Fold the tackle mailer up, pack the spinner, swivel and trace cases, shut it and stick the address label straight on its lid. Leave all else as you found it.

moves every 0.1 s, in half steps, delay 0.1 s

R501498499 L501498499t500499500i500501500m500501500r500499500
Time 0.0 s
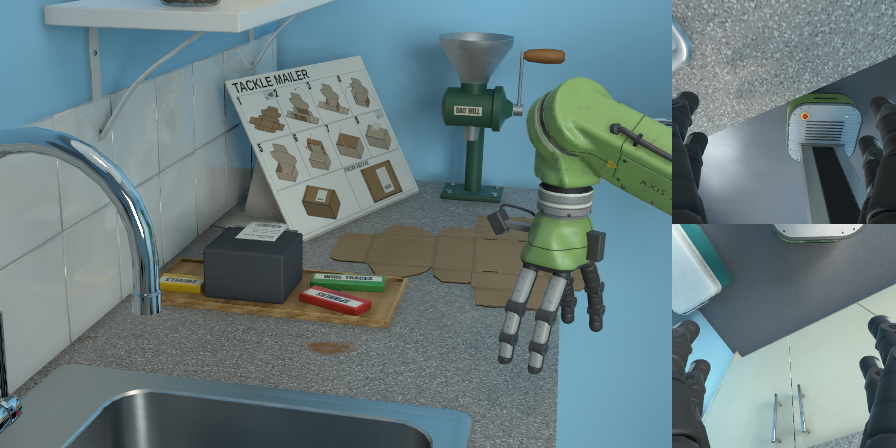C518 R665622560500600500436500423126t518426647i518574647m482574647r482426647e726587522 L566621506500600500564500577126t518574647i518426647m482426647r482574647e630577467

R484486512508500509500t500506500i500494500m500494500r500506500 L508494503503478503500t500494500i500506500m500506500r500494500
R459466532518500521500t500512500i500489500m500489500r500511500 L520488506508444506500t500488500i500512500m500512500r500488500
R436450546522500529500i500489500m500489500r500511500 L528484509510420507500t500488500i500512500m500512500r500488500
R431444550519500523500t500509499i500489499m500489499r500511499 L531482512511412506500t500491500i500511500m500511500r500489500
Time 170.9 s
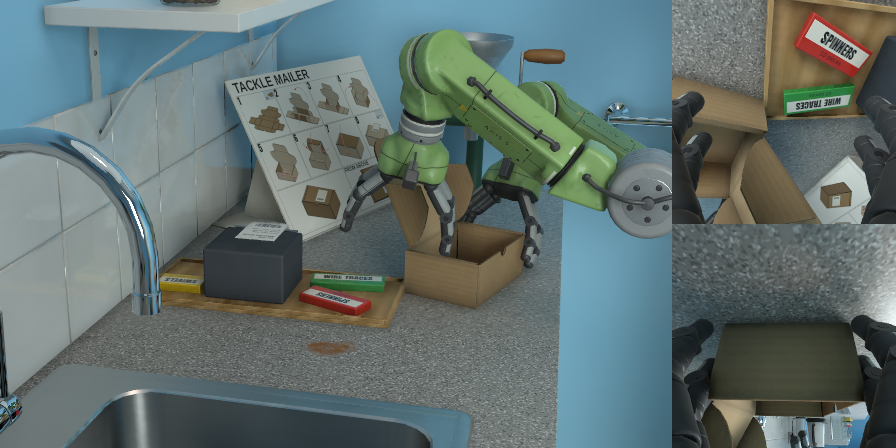C518 R566632618467583455583503445094t519442649i518553650m482565648r482437648e655609624 L524611575485596525403482513124t518570646i518430646m482430646r482570646e598586539

R535500547i500488500m500474503 L483502528501498496500
R535498550m500474503r500525503 L483502531501498496500
R528500537t500485497i500521496m500496498r500502498 L480502534499498496500
R517500523t500488497i500523496m500495498 L477502534499498496500
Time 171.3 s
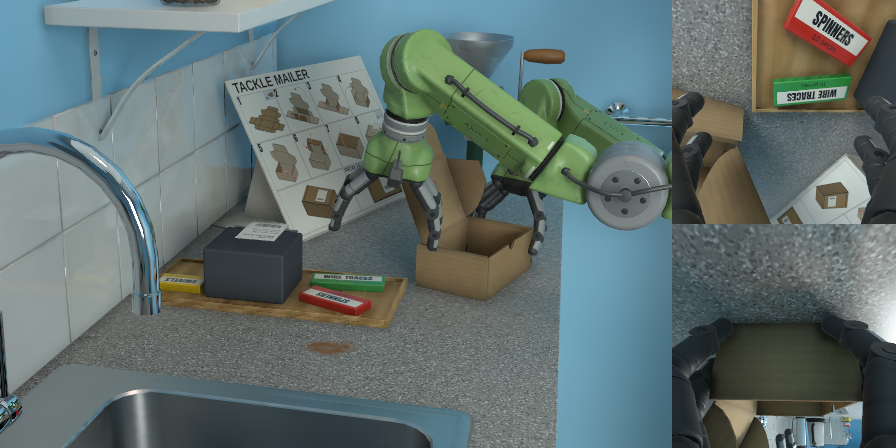C518 R573632628467583455583504444069t519452650i518537651m482564648r482438648e658609625 L520612581489596525402485512124t518570646i518430646m482430646r482570646e592584542

Rm500494498r500503498 L475502535501498496500
Rr500505499 L474504536501498496500
Ri500503499m500493500r500506500 L473504538500498494500
Rm500493501r500507501 L475504535500498494500
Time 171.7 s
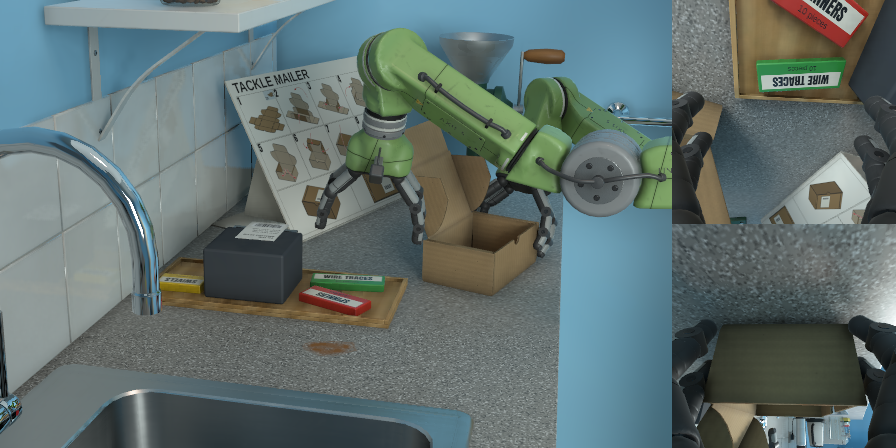C518 R574633630467583455583503445102t519440647i518559647m482563645r482436645e659609625 L515613588492597525401489511124t518570646i518430646m482430646r482570646e587582546

Rm500492501r500507501 L486502522
Rm500491502r500508502
Rr500509502
Rm500490502r500510502
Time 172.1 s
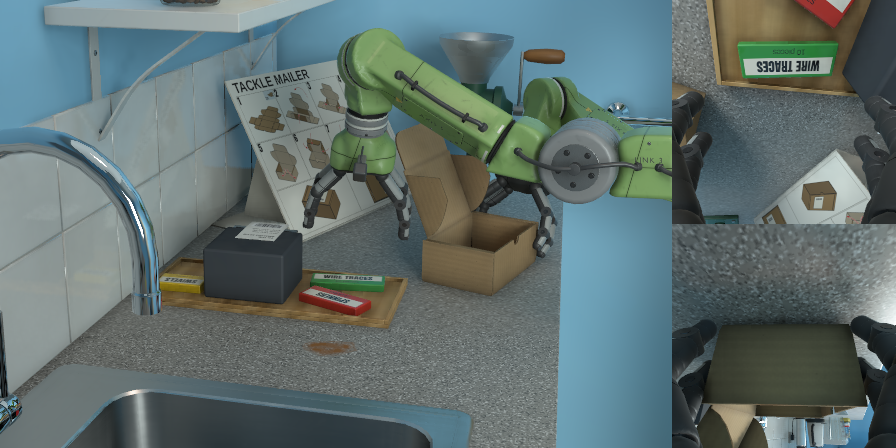C518 R574633630467583455583503445103t519440647i518560647m482563645r482436645e659609625 L512614593495597524401492510124t518570646i518430646m482430646r482570646e582580549

Rm500490502
Rm500489502r500511502
R503498500r500512503
R506496500m500488503
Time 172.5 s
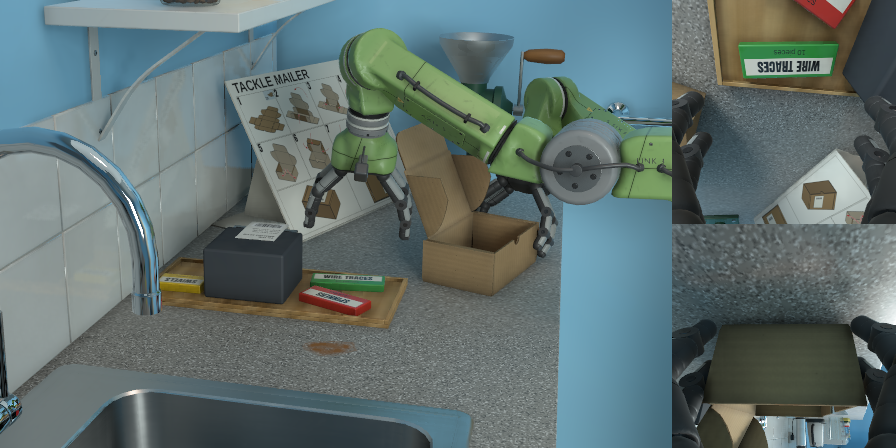C518 R574633630467583455583503445103t519440647i518560647m482563645r482437645e659609625 L512614593494597525401492510124t518570646i518430646m482430646r482570646e582580549

R507496499m500487503r500513503
Rr500513503
Rm500486503r500514503
Rm500485503
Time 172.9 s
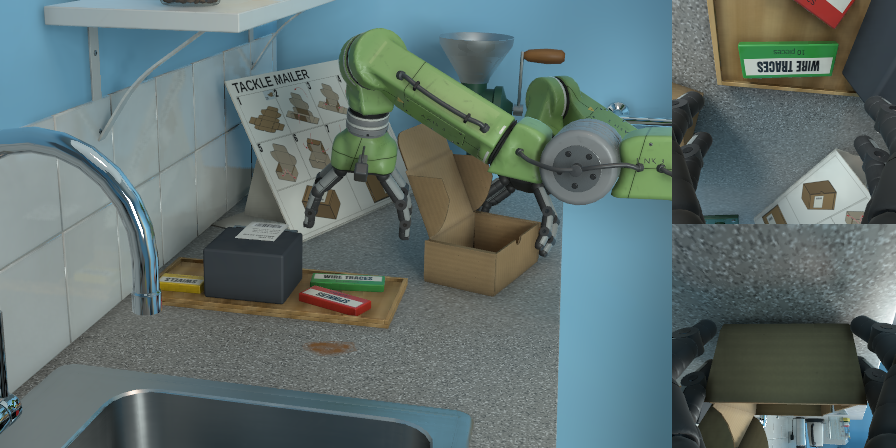C518 R575632630467583455583503445103t519440647i518560647m482563646r482437646e659609625 L512614593494597525401491510124t518570646i518430646m482430646r482570646e582580549

Rm500484502r500515502
L500512500499498499500t500496501i500504501m500504501r500496501
Rm500483502r500515502 L496536504499498496500t500492502i500510503m500510503r500489503
Rr500516502 L493554504496498493500t500497501i500504501m500503501r500496501e487502507
Rm500482502 L493562504496500490500t500501499i500499499m500499499r500501499
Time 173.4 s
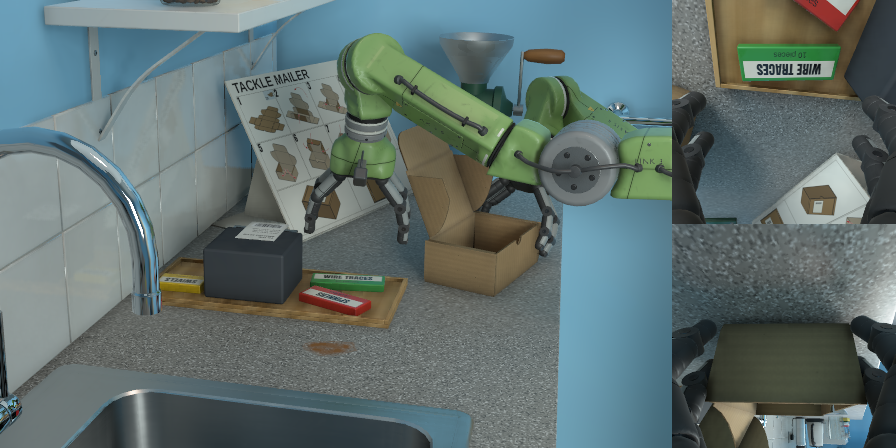C518 R575632630467583455583503445103t519440647i518560647m482563646r482437646e659609625 L511617593495597524401493510118t518567647i518433647m482433647r482567647e582581549

Rr500517502 L496558501496500490500
Rm500481502 L499548499t500502499
Rm500480502r500518502 L499534499499500499500
Rm500480501 L501526499r500501500
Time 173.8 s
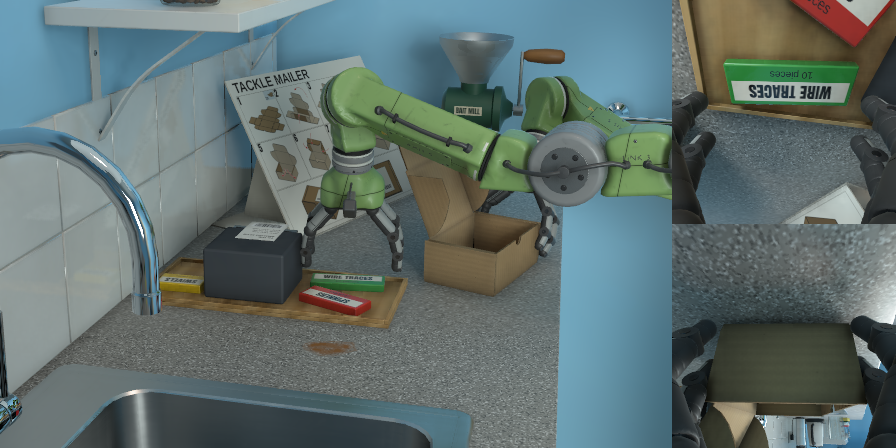C518 R574632630467583455583503445103t519440647i518560647m482563646r482438646e659608625 L510629594502598521400500510119t518568646i518433647m482433647r482567646e579581551

Rm500479501r500519502 L501520499500500500500
Rm500479501 L501514499
Rm500478501r500520501 L501510499
hold
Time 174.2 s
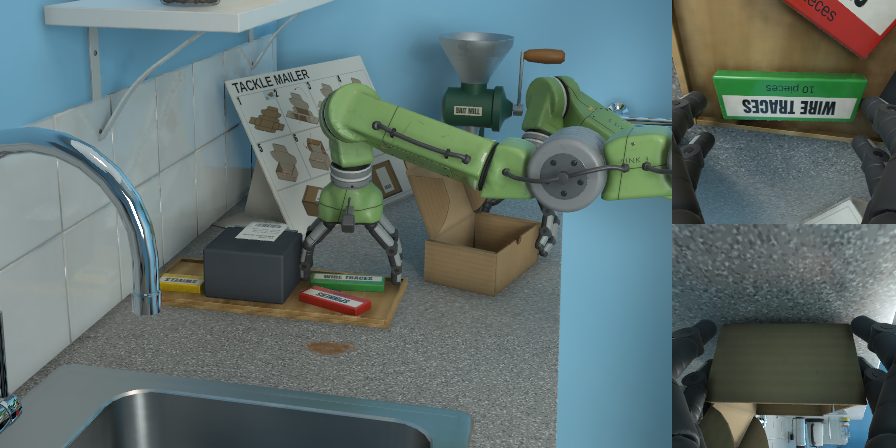C518 R575632630467583455583503445103t519440647i518560647m482563646r482437646e659608625 L510634594502598521400500510120t518568646i518432646m482432646r482568646e579583551

Rm500477502
Rr500521502
Rm500476502r500522502 Lt500494500i500506500m500505500r500494500
hold
Rr500523502 L501498499m500505500
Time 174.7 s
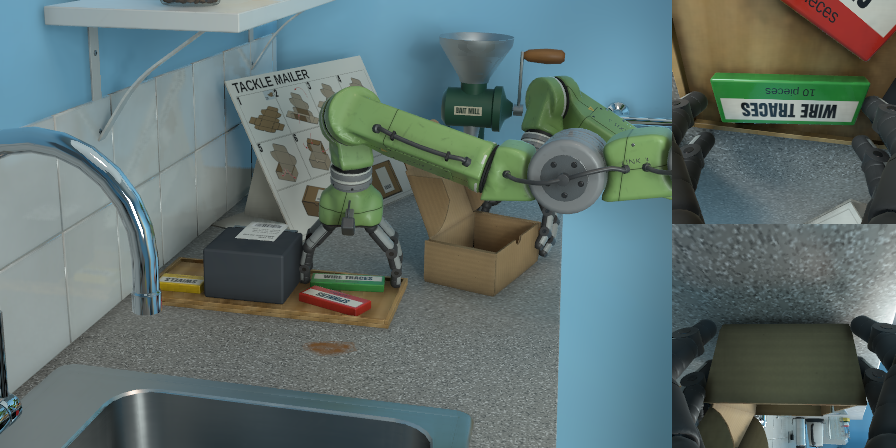C518 R574632630467583455583503445103t519440647i518560647m482562646r482437646e659608625 L510635594502598521400500509115t518566646i518435646m482435647r482565647e579583550

Rm500475502 Lt500497500i500505500m500505500r500495500
Rr500524502 Lm500504500
Rm500474502 Lt500499500i500501500
Rr500525502 Lt500496502i500510502m500509502r500491502
Rm500473502 Lt500488502i500521502m500518502r500481502
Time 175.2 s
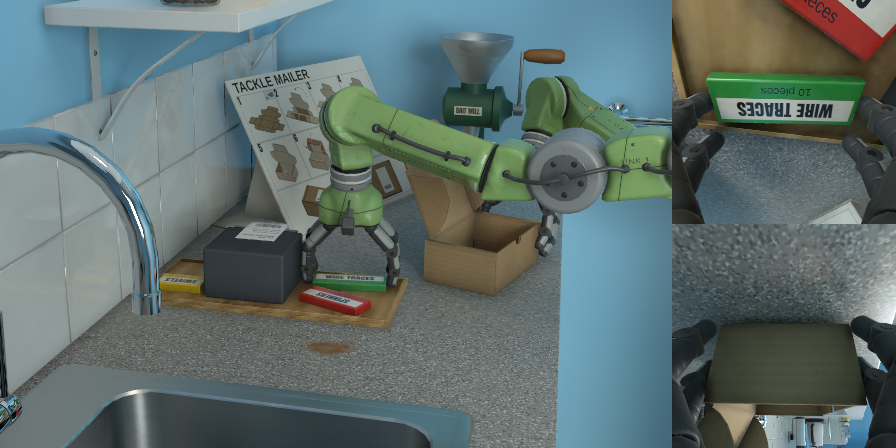C518 R575632630467583455583503445103t519440647i518560647m482562646r482437646e659608625 L510635594502598521400500509108t518563646i518439646m482441647r482559647e579583550

Rr500526502 Lt500483502i500529501m500526501r500474501
Rm500472502 Lt500483502
Rr500527502 Lt500483501i500526500m500510499r500489499
Rm500471502 Lt500487500i500520500m500493499r500502499
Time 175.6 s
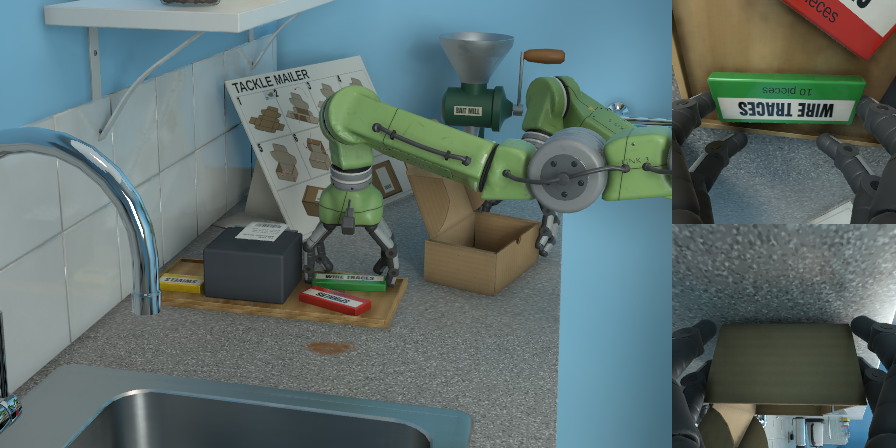C518 R575632630467583455583503445103t519440647i518560647m482562646r482437646e659608625 L510634594502598521400500509104t518562647i518441647m482464648r482534648e579583550

Rr500528503 L500500500t500490501i500516501m500484500r500510500
L500500500t500492501i500513501m500483500r500513500
Rm500470502r500529503 L501494499t500493501i500510501r500512500
L504484499t500494501i500509501r500509500
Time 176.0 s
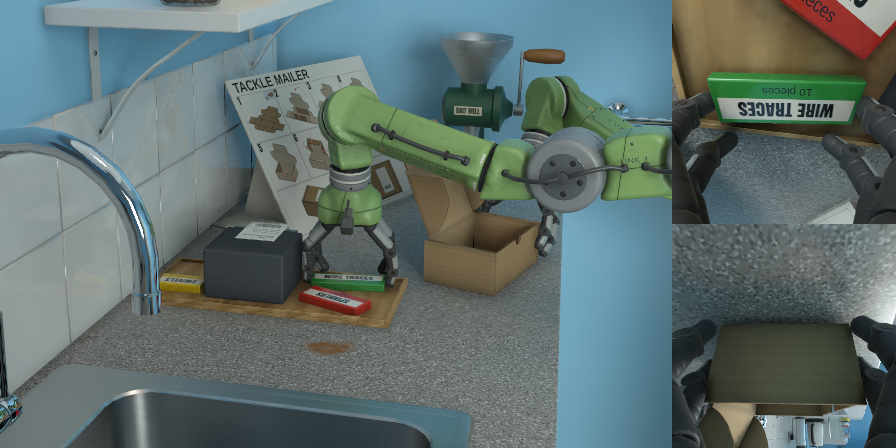C518 R574632630467583455583503445103t519440647i518560647m482562646r482437646e659608625 L509634594502598521400500509105t518562646i518441646m482450648r482544648e579583551

Rm500469502r500530502 L507462499501500504500t500495501i500507501m500500499r500507500
L513438499504500510500t500496501i500507501m500500499
Rm500468502r500530502 L517430497505500511500i500506500r500504499
Rm500468501r500531501 L517432497504500510500i500506501m500498500
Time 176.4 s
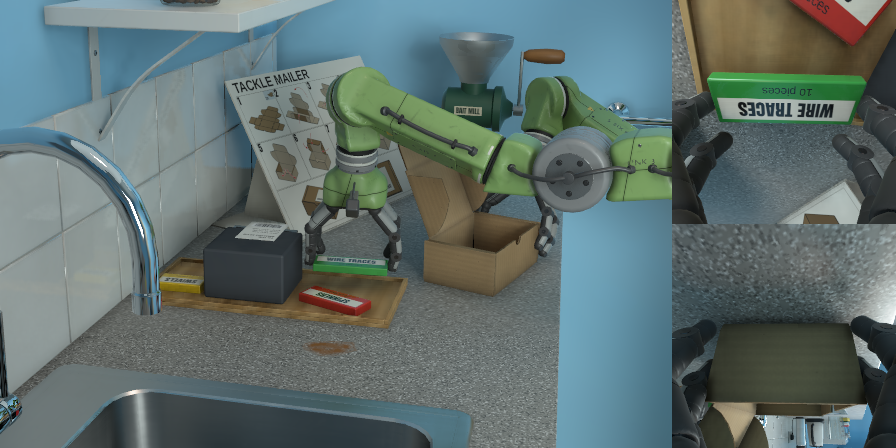C518 R574632630467583455583503445103t519440647i518560647m482562646r482438646e659608625 L511624594497597523401494509106t518563646i518440646m482448647r482552648e582582549

Rm500467501 L513450499503500506500
Rr500532501 L507474499i500505501
Lt500496501m500499500r500501500
Rm500466501 L501500499500500500500
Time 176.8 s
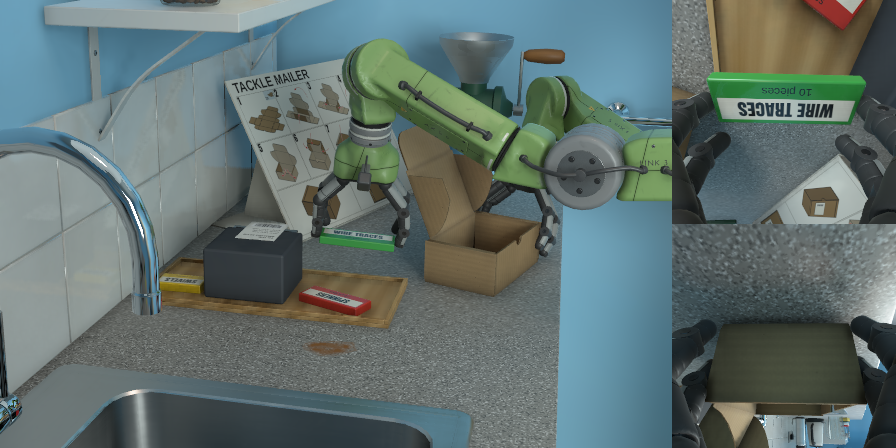C518 R575632630467583455583503445103t519440647i518560647m482562646r482438646e659608625 L513617594494597524401492509106t518562646i518440646m482446647r482554647e583581549

Rr500533501 Lt500497500
Rm500465501e494520503 Lr500501500
Rm500465500e494516503
Rr500534501 L501498499
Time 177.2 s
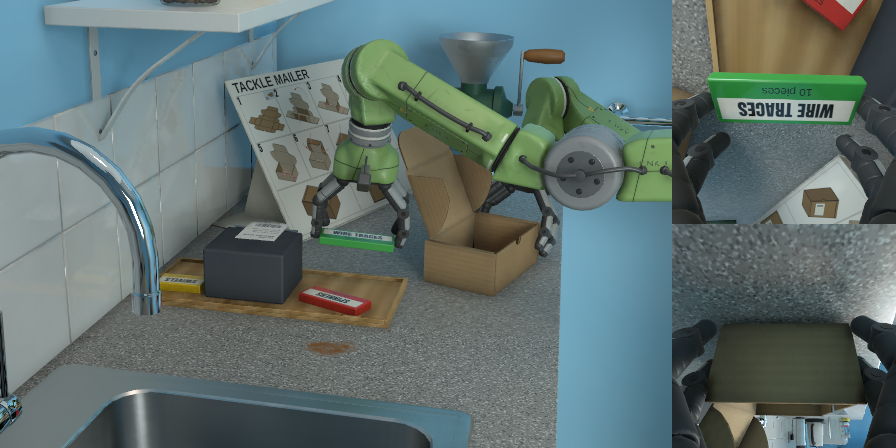C518 R575632629467583455583504445103t519440647i518560647m482562646r482438646e659610625 L513618594494597524401491509107t518563646i518440646m482446647r482554647e583582549

Rm500464500r500534500
Rr500535500
Rm500463500 Lm500499500
Rm500463499r500535500 L509496494501500501500
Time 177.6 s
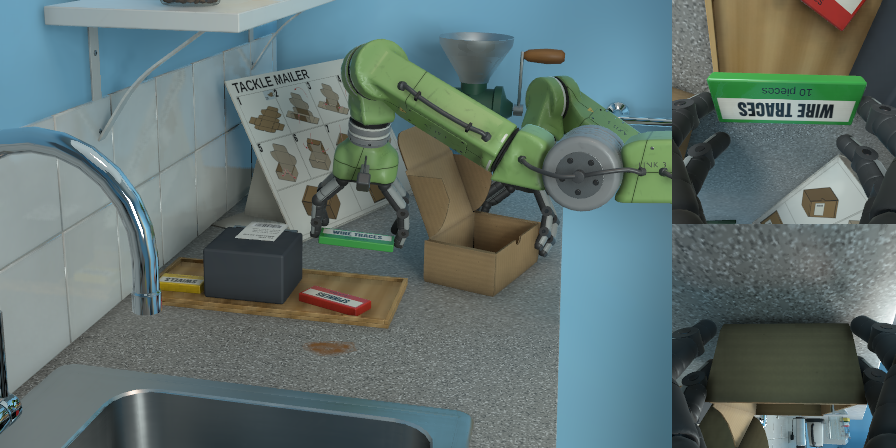C518 R574632630467583455583503445103t519440647i518560647m482562646r482438646e659610625 L512618594494597524401492509107t518563646i518440646m482446647r482555647e583582549

Rm500462499 L541476474504492507500
Rr500536500 L581458449505484511500
L616466430506482509500
Rm500462499 L630486421504482504500
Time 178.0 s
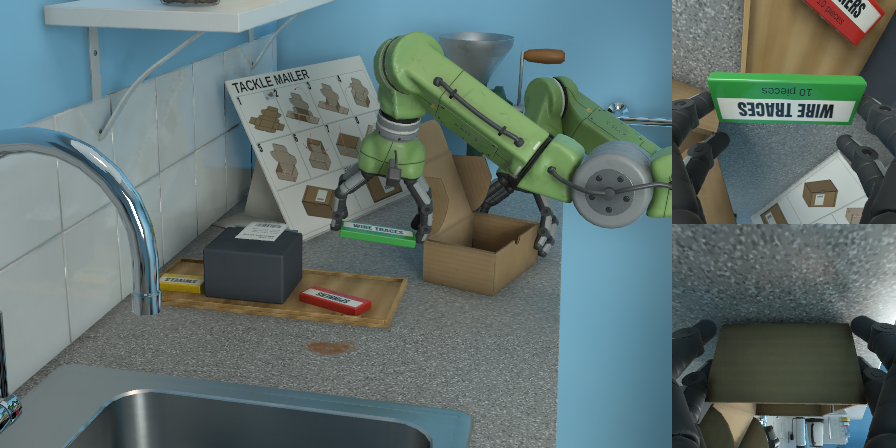C518 R574632630467583455583503445103t519440647i518560647m482562646r482438646e659610625 L522612587486595527401486502107t518563646i518440646m482445647r482555647e592586545

Rr500537500 L626500423503482500500
Rr500537499 L613502435501482499500
Rm500461499r500538499 L592502480501478496500
L576502529502470493500
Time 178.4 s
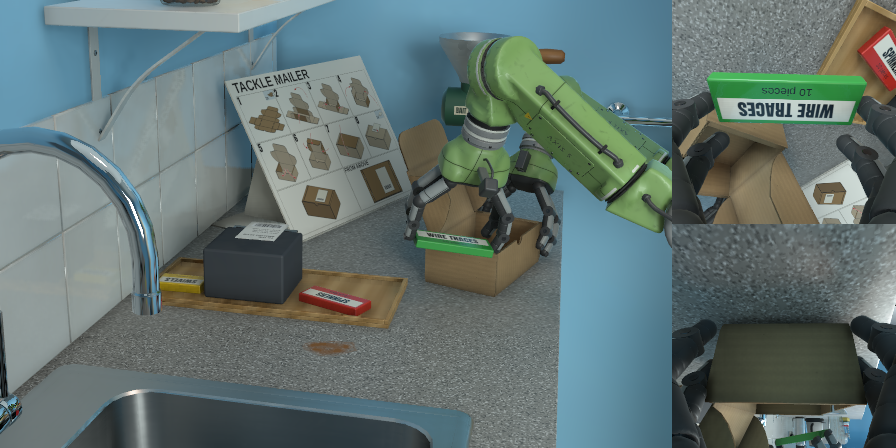C518 R575632629467583455583503445103t519440647i518560647m482562646r482438646e658610625 L547612573481594527402484488107t518563646i518440646m482445647r482555647e617594533

L570504572500462489500e525504506
L572502597502456487500e511494517
Rr500538499 L569504611500444483500e495488532
Rm500460499r500539499e500506500 L561508611500432480500e485476545
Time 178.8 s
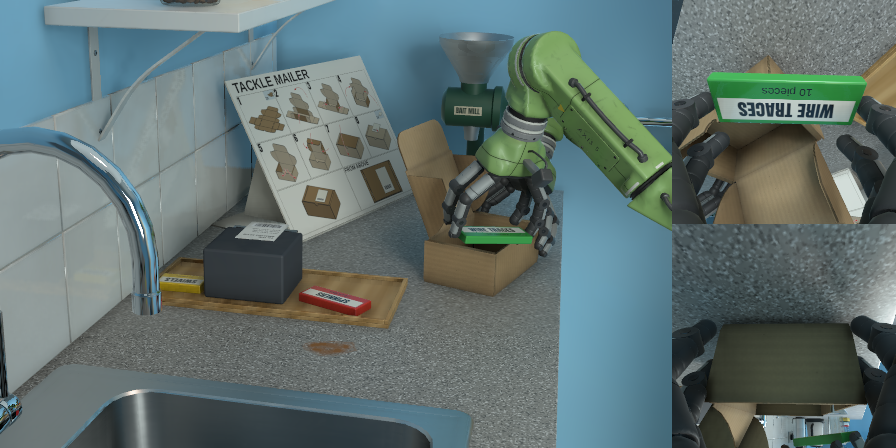C518 R574632630467583455583503445103t519440647i518560647m482562646r482438646e658610625 L561612588480595522409490460107t518563646i518440646m482445647r482555647e624595534

L534520595500430483500e478480552
L505534574502434487500
L477552556503448492500
L460566542503464494500
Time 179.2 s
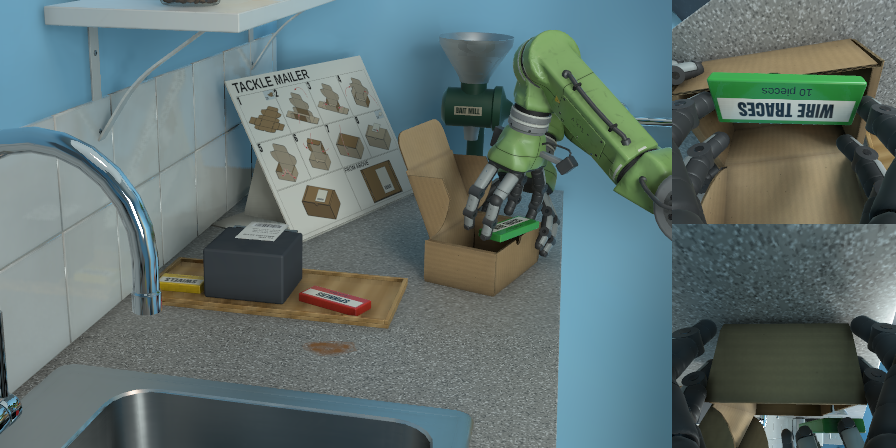C518 R575632630467583455583503445103t519440647i518560647m482562646r482438646e658611625 L566618606482598513437498422107t518563646i518440646m482445647r482555647e620592544

Rm500459499r500540499 L461572526503482497500
L473566515
L486550505501500501500
L494534500
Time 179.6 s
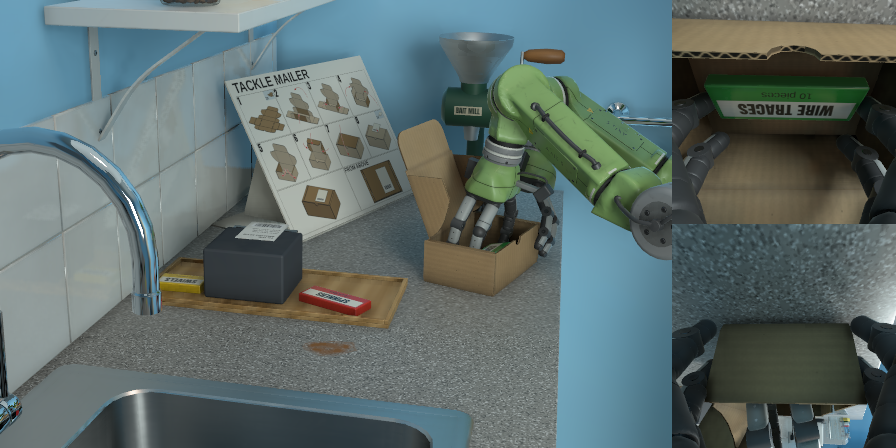C518 R574632630467583455583503445103t519440647i518560647m482562646r482438646e658611625 L559633612483598511446500416107t518563646i518440646m482445647r482555647e615600549

Rr500541499 L500516497
hold
hold
Rm500458499 L500502497t500498500i500503500
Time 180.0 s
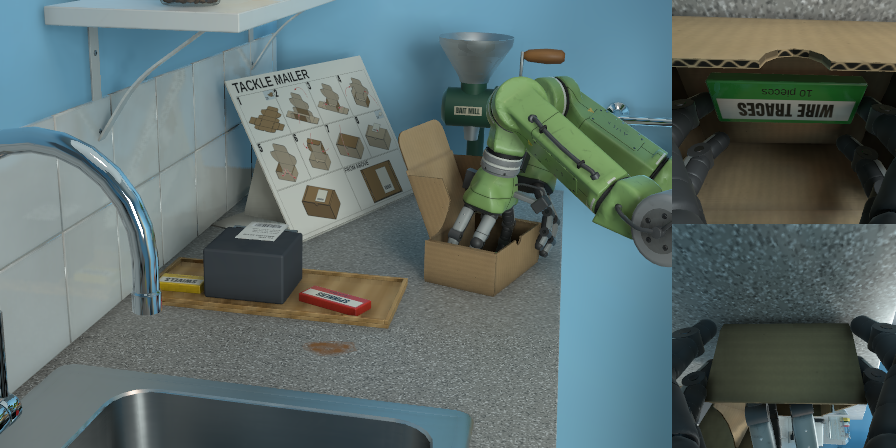C518 R575632630467583455583503444103t519440647i518560647m482562646r482438646e658611625 L559635612482598512446500416107t518563646i518440646m482445647r482555647e615601549

Lt500501500i500501500
Rr500542499 Li500499500m500499500r500501500
Lt500502500i500498500m500498500r500502500
Lt500502500i500497500m500497500r500503500
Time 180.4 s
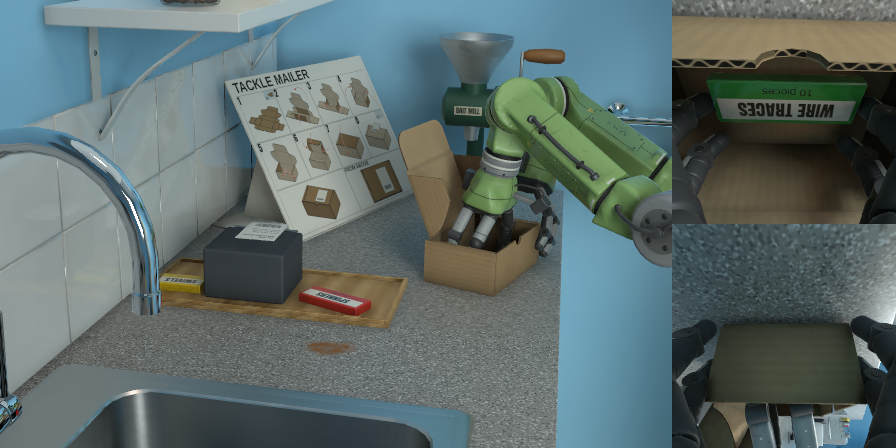C518 R575632630467583455583503445103t519440647i518560647m482562646r482438646e658611625 L559635612483598512446500416109t518564646i518439646m482445647r482555647e615601549

Rm500457499 Lt500503500i500496500m500496500r500504500
Lt500506500i500491500m500489500r500511500
Rr500543499 Lt500504501i500490501
Lt500501501i500491501r500508500
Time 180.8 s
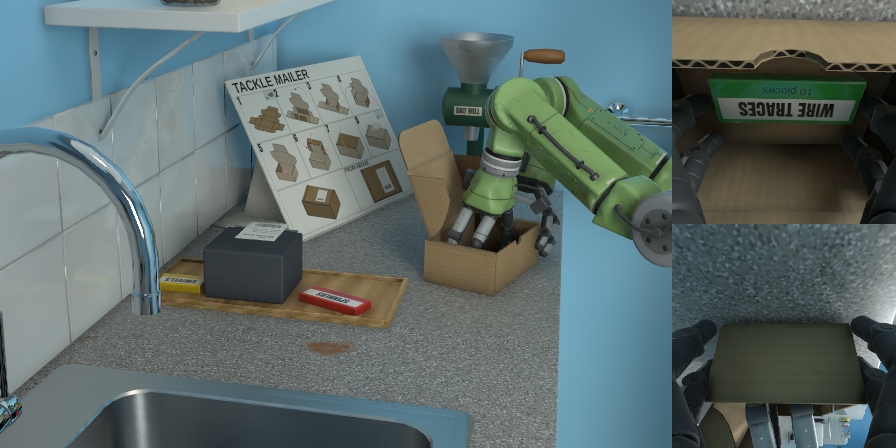C518 R575632630467583455583503445103t519440647i518560647m482562646r482438646e658611625 L559635612483598512446500416120t518569646i518433646m482437647r482562647e615601549

hold
R501498499
Lt500499500i500499500
Rm500456499 Li500500499
Rr500544499 Li500501499
hold
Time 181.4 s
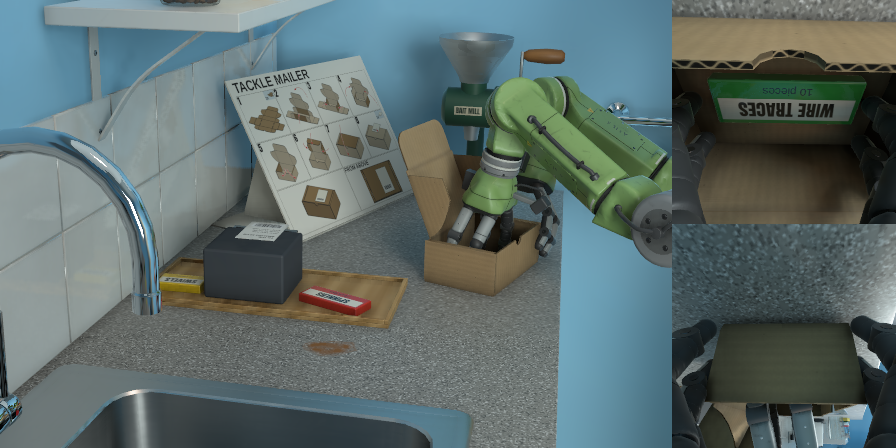C518 R575632630467583455583503445103t519440647i518560647m482562646r482438646e658611625 L559635612483598512446500416124t518568647i518428647m482433647r482568647e615601549

Li500502499
Li500502500
Li500502500
L501488499
L503472497i500502501
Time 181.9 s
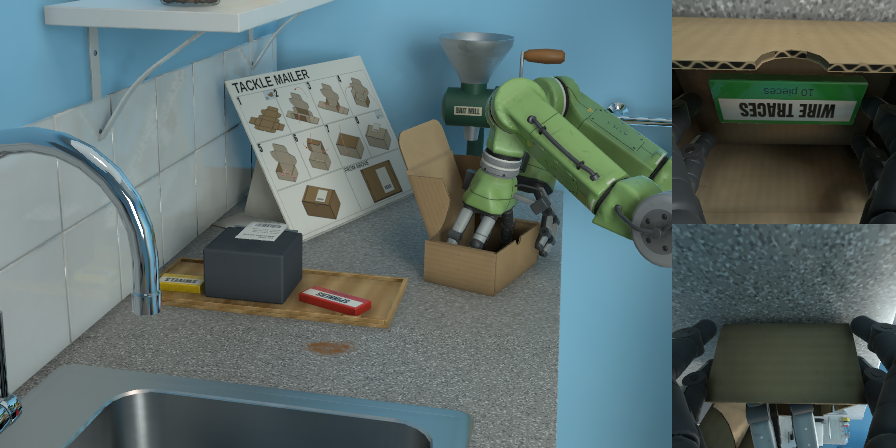C518 R575632630467583455583503445103t519440647i518560647m482562646r482438646e658611625 L559635612483598511446500416123t518568647i518429646m482433647r482568647e615601549

L511448492t500499500i500504501m500501500
L527428482500504500500t500494502i500510503m500508502r500492502
L544418468500522503500t500498500i500503500m500501499r500499499
L557424453500550508500t500496501i500506501m500505501r500495501
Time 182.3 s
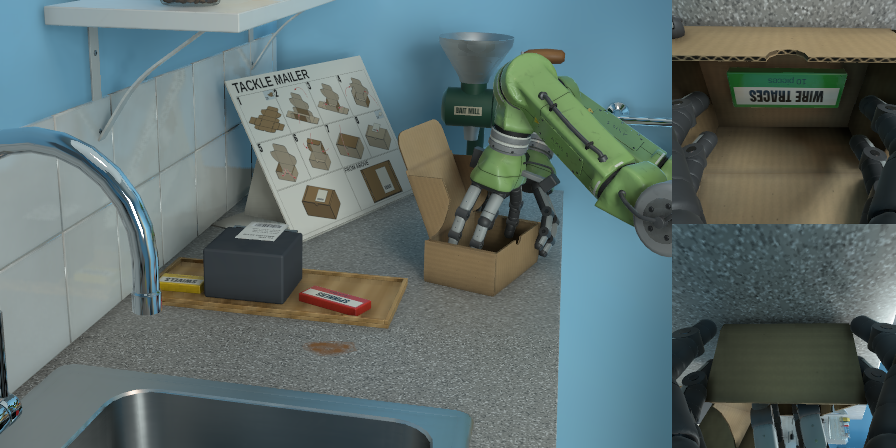C518 R574632630467583455583503445103t519440647i518560647m482562646r482438646e658611625 L562624610482598512444500417114t518565647i518436648m482436648r482565648e616597549

L546440441501574513500t500491501i500514502m500513502r500487502
L514464434501582516500t500501499i500498499m500498499r500502499
Re499502501 L481482426500584517500t500504499e529488447
L463492419498582518500i500490498
